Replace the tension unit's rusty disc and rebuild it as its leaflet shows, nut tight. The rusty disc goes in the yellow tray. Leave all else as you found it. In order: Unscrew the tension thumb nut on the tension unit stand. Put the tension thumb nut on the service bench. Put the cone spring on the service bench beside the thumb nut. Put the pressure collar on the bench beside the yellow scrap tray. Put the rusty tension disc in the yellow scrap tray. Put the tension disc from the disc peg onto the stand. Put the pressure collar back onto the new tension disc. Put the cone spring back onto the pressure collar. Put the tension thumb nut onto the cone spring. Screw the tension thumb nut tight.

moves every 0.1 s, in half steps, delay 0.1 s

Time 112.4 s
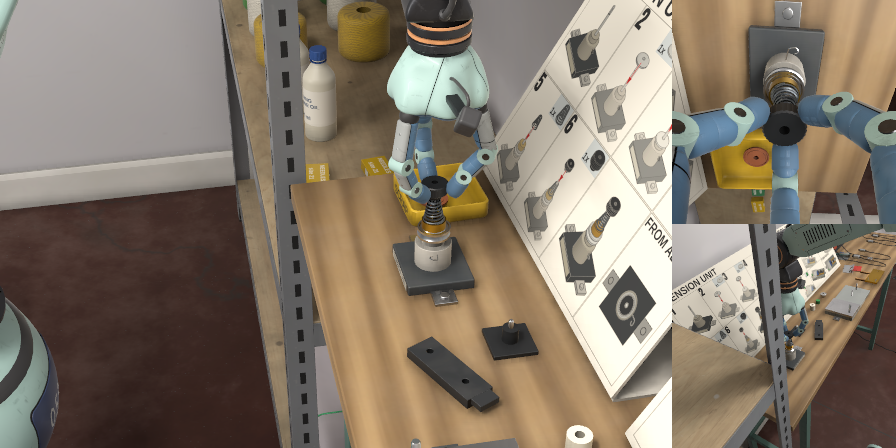C534 R520648489500600500404500529023t500481646i517509647m483511647e441551483

R500498500500606500500i487494493m512491493
R500498500500608500500t500511495i485493492m514490492
R500500500500608500500t500512495i483493491m515489491
R500498500502608500500t500513494i482492490m516488490
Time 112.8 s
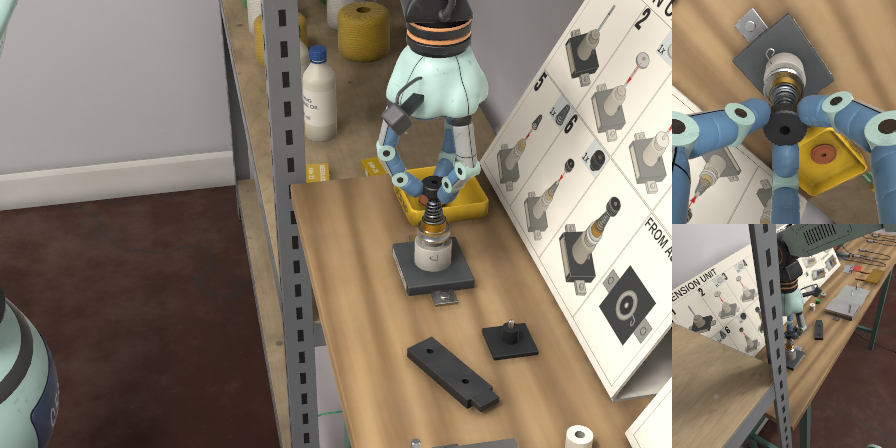C534 R520649489500600500455500589021t500482646i517508646m484510646e441551483

R500498500502606500500
R500498500500606500500
R500498500500608500500
R502498500500608500500
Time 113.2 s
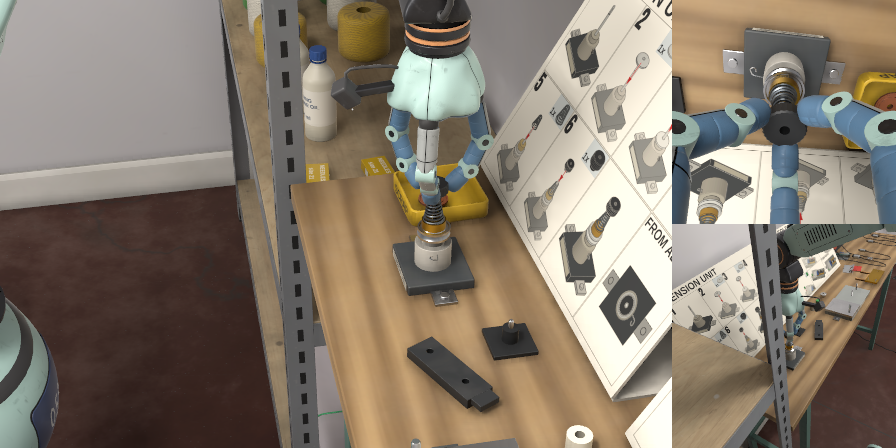C534 R520649489500600500533500594021t500482646i517508646m484510646e440551483

R502498500500608500500
R502498500502606500500
R502498500502604500500i482493491m516489491
R502498500500608500500
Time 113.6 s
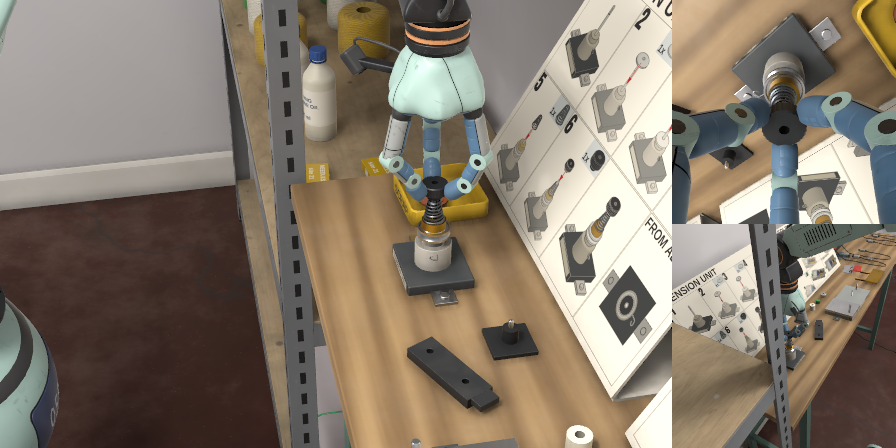C534 R520649489500600500591500541021t500482646i517508646m484510646e440551483

R502498500500606500500
R500498500502608500500
R500498498502608500500
R502498498500606500500
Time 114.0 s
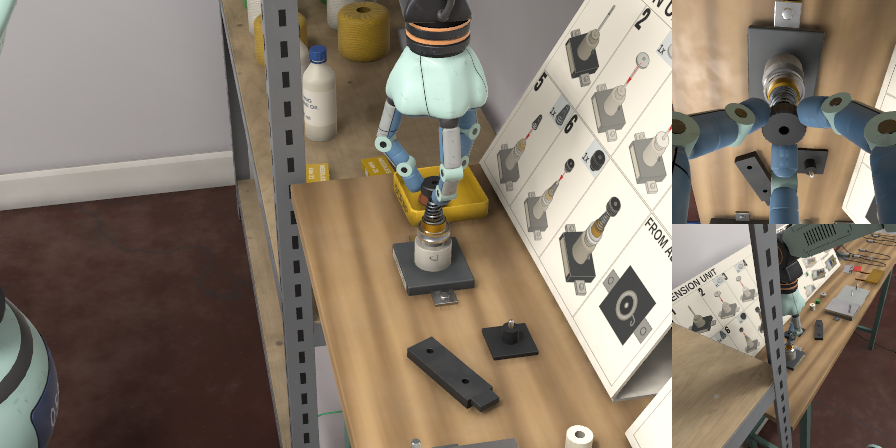C534 R520649489500600500593500462021t500482646i516509646m484510646e440551483

R502498500500606500500
R500498500500608500500
R500498498500606500500
R500498498500606500500
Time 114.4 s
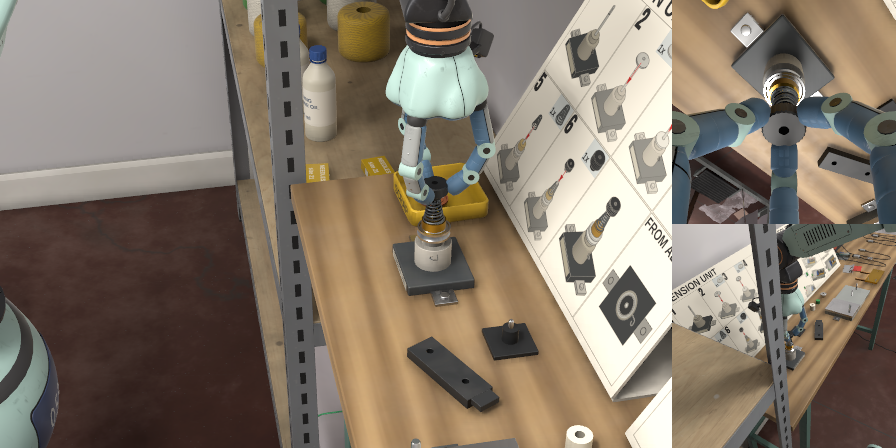C534 R520649489500600500537500407021t500482646i516509646m484510646e441551483

R500498498500608500500
R500498500500608500500
R500498500500608500500
R500498500500606500500
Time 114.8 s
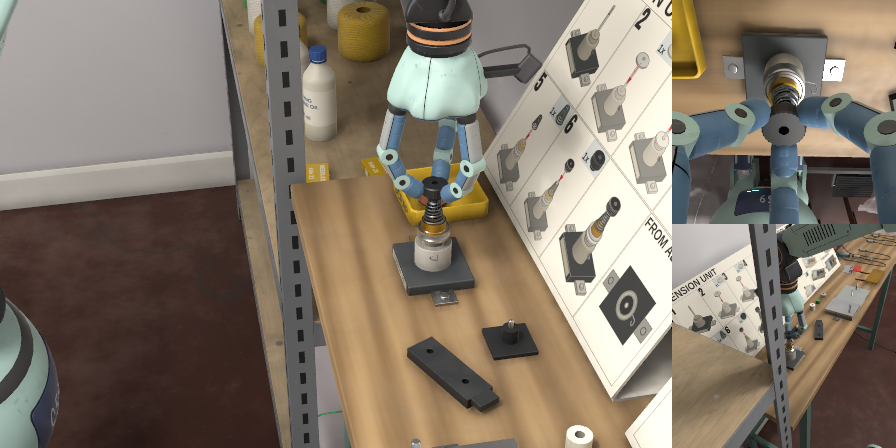C534 R520649489500600500458500409021t500482646i516509646m484510646e441551483

R500498500500608500500
R500498500500600500500
R500498500500562500500
hold
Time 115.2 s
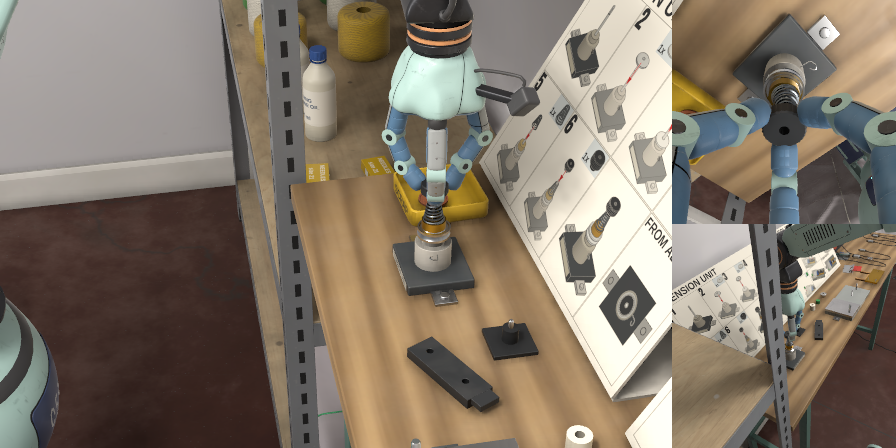C534 R520649489500600500407500464021t500482646i516509646m484510646e441551483

Rt500511495i486495493m514490492
R500498500500500500500t500509496i488496495m512492494
Rt500507497i491497496m509494495
R500498500500498500500t500502499i497499499m503498499
R500498500500492500500t500499500i501500500m499500500
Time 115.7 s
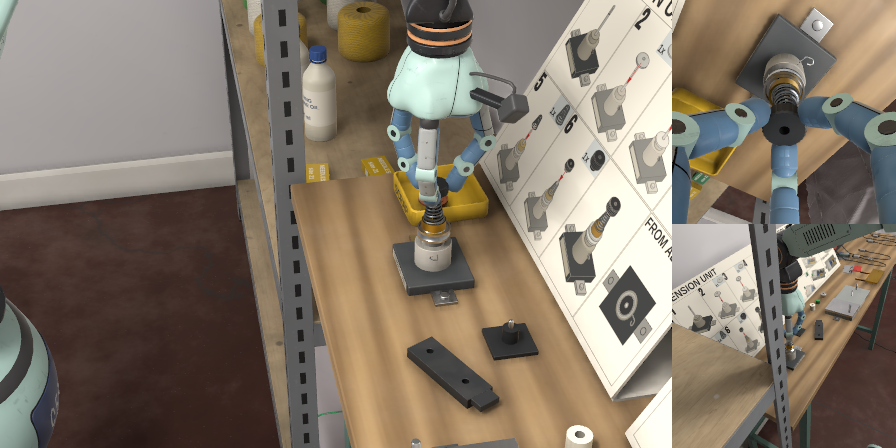C534 R520649489500600500403500474021t500482646i516509646m483510647e441551483

R498498500500474500500t500497500i502501500m498501500
R500498500500454500500t500496500i503502500m497502500
R500500500500426500500
R500500500500404500500
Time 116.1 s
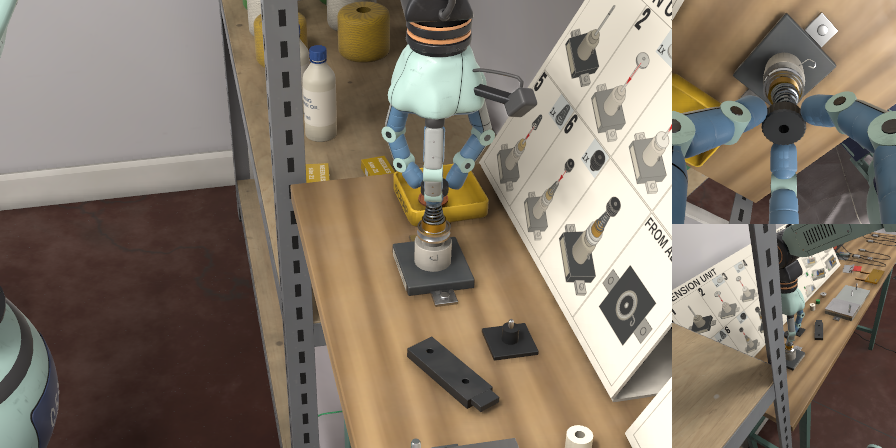C534 R520648489500600500410500456027t500479646i519510647m481511647e441551483

R500500500500396500500t500499500
R500500500500394498500t500499500i501501500
R500500500500392498500t500499500m499500500
R500500500500392500500
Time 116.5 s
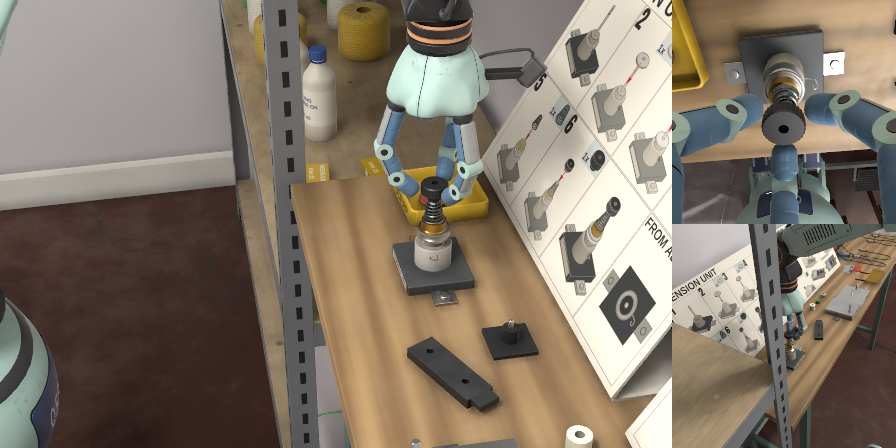C534 R520648489500600500456500410031t500477646i520511647m480512647e441551483

R500500500500394500500
R500500500500392500500
R500500500500392500500
R500500500500392500500
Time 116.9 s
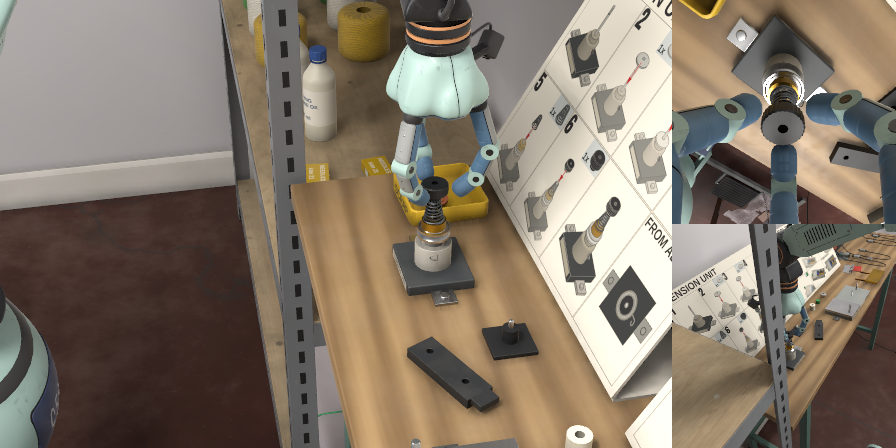C534 R520648489500600500544500410032t500476646i521512647m479512647e440551483

R500500500500394500500
R500500500498394500500
R500500500498394500500
R500500500500394500500
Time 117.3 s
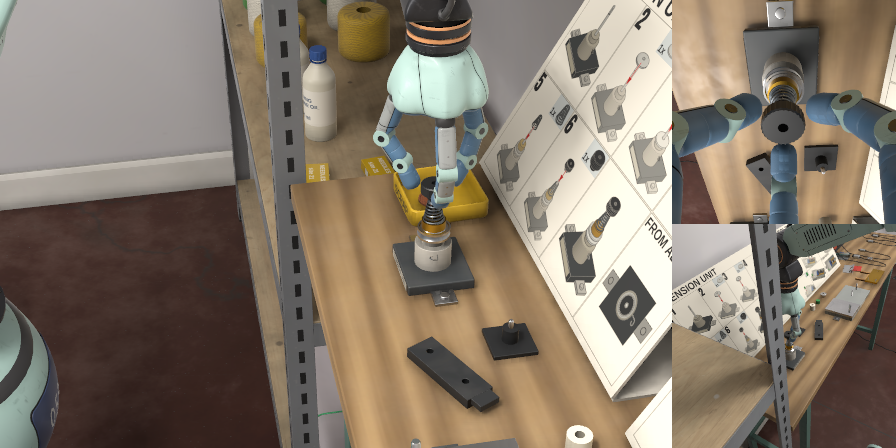C534 R520648489500600500592500461032t500476646i521512647m479512647e441551483

R500500500500392500500
R500500500500392500500
R500500500500392500500
R500500500500392500500
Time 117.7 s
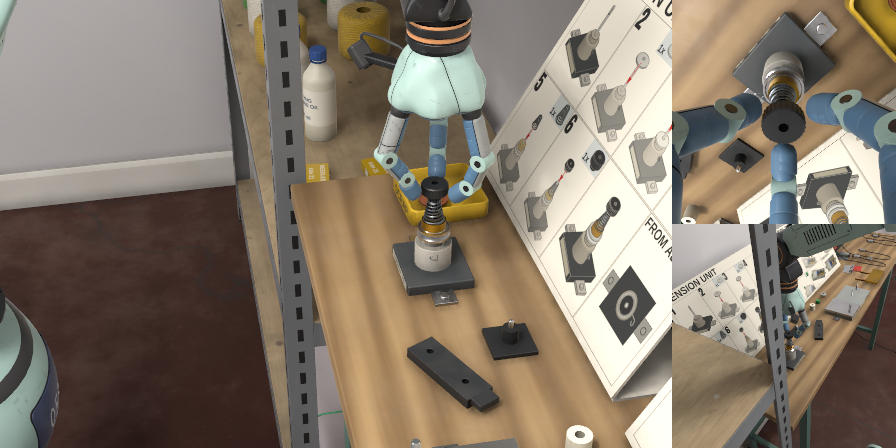C534 R520648489500600500592500539032t500476646i521512647m479512647e441551483

R500500500500394500500
R500500500500392498500
R500500500500392498500
R500500500498392500500
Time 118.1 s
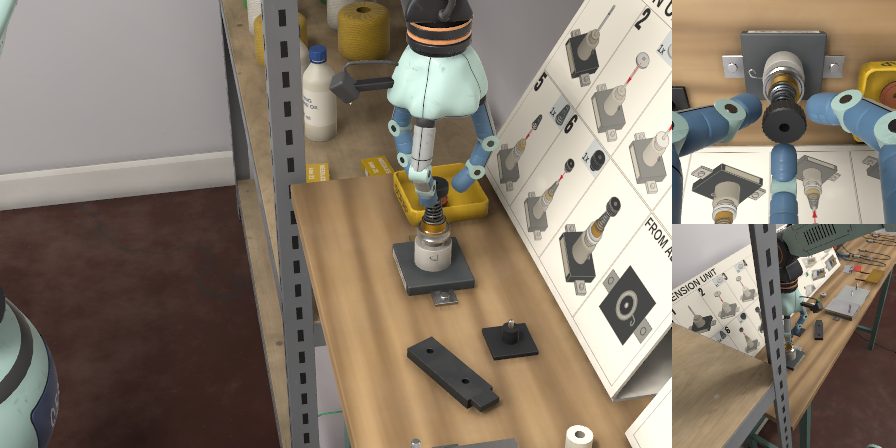C534 R520648489500600500534500594032t500476646i521512647m479512647e440551483

R500500500498392500500
R500500500500394500500
R500500500500392500500
R500500500500392498500
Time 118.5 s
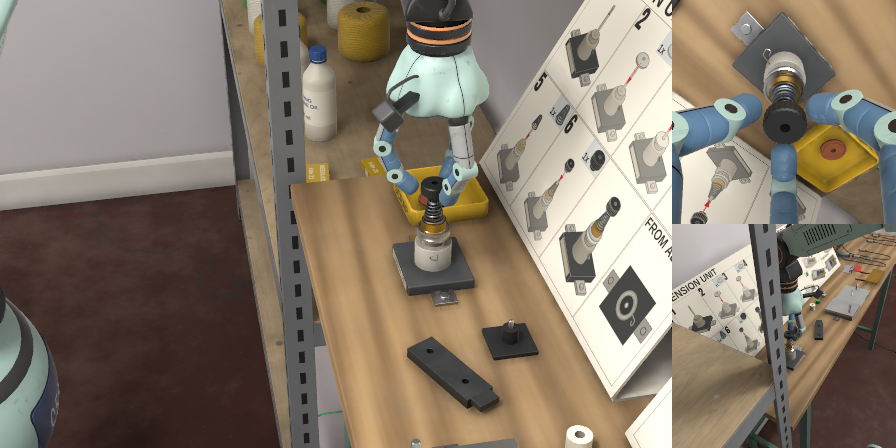C534 R520648489500600500456500590032t500476646i521512647m479512647e441551483

R500500500500394498500
R500500500500400500500
R500500500500438500500
R500500500500478500500
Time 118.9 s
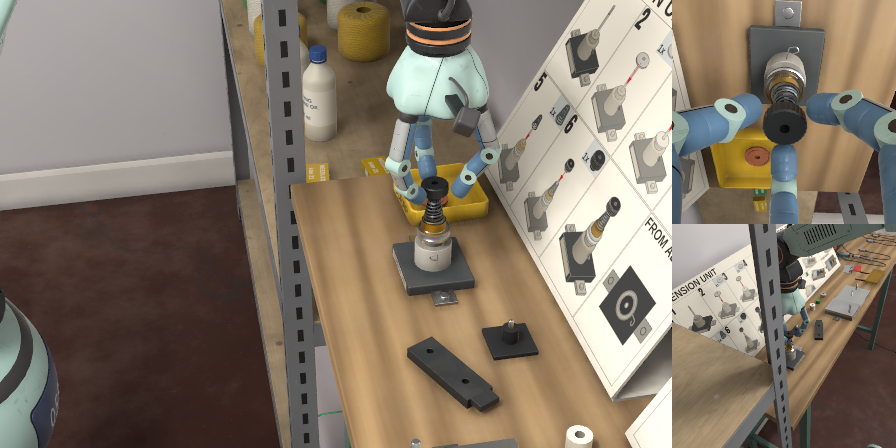C534 R520648489500600500402500521032t500476646i521512647m479512647e441551483

hold
hold
R500500500500504500500t500504500i496497500m505497500
R500500500500506500500
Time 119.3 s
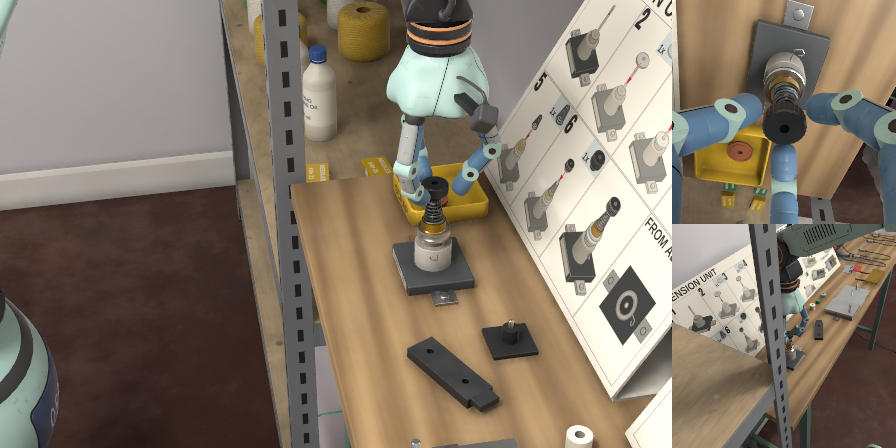C534 R520648489500600500401500512032t500476646i521512647m479512647e441551483

R500500500500508500500t500504500i496497500m505497499
R500500500500512500500t500504500i495497500m506497499
R500500500500528500500t500505500i499500499m501499499
R500500500500548500500t500503499i495498498m505497498
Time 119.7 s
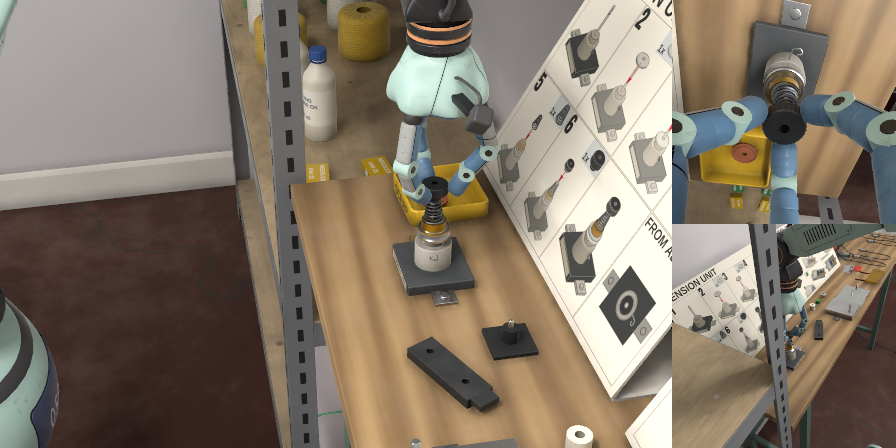C534 R520648489500600500402500518024t500480647i518510647m483510647e441551483

R500500500500574500500t500507496i488494494m511492494
R500500500500594500500t500512493i481491490m518488490
R500500500500604500500t500513493i481490489m518488489
R500500500500606500500i481491490
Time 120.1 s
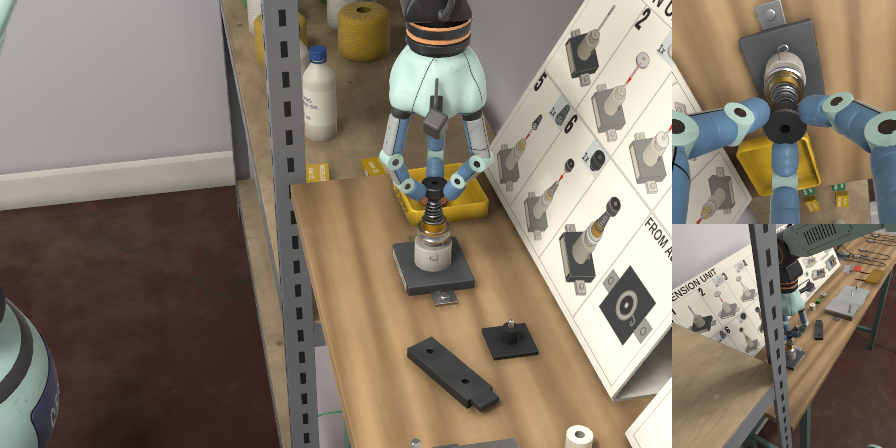C534 R520649489500600500424500565021t500482646i517509647m484510647e440551483

R500498500500608500500
R500498500502608500500m517489490
R500498500502606500500
R500498500500606502500
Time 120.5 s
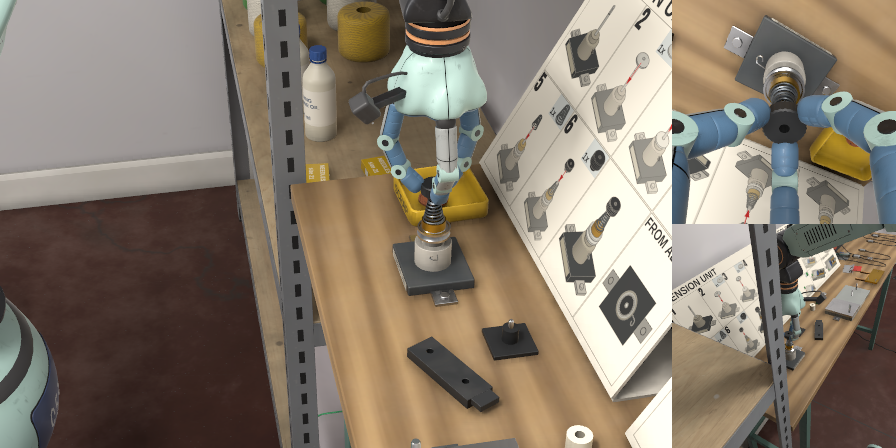C534 R520649489500600500495500600021t500482646i517508646m485510646e440551483

R500498500500608502500
R500498500500608500500
R500498500500606500500
R500498500502608500500
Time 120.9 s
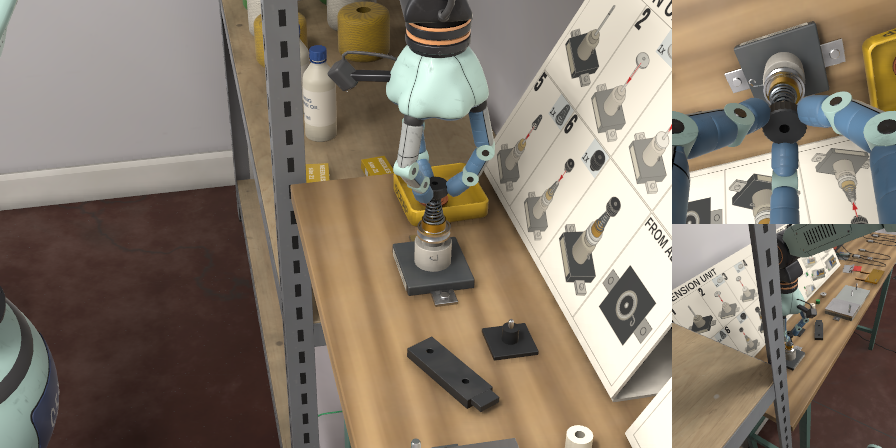C534 R520649489500600500560500580021t500482646i517508646m485510646e440551483

R500498500502608500500
R500498500500608500500
R500498500500606500500i481493490m516488490
R500498500500608500500
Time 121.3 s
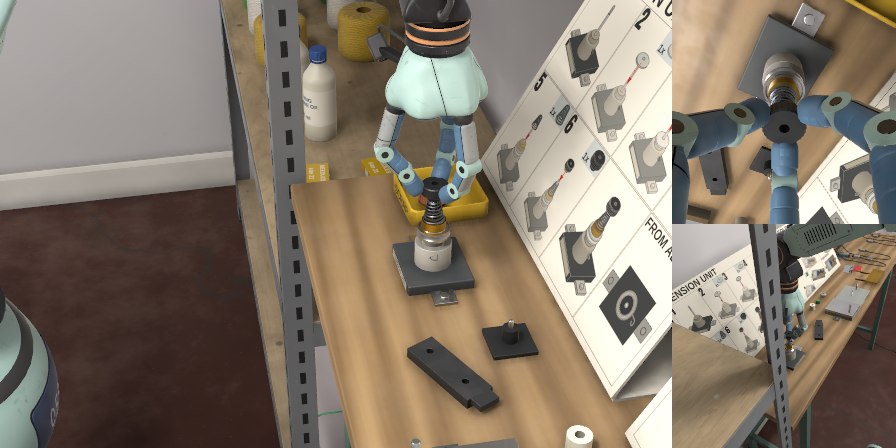C534 R520649489500600500600500502021t500482646i517508646m484510646e440551483

R500498500500608500500
R500498500502606500500
R500498500502606500500
R500498500500606500500
